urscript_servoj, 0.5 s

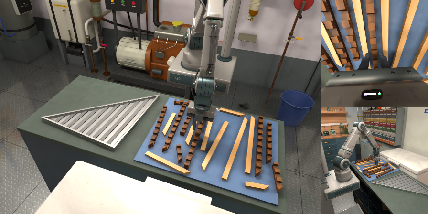R joints -23 36 -8 110 8 34 10, 522 140 57, 0 0 -100, 0 100 0, 30. Torso joints 513. Base. Camera 1286 243 791, -73 -27 -63, -35 94 0
servoj([-0.3981, 0.6321, -0.1313, 1.9176, 0.1345, 0.5978, 0.1825])
rq_move(186)
set_torso([0.513])
set_base([0.000, 0.000, 0.0000])

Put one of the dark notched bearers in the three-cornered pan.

servoj([-0.3920, 0.6670, -0.1238, 1.9212, 0.1405, 0.5585, 0.1778])
set_base([0.000, 0.000, 0.0003])
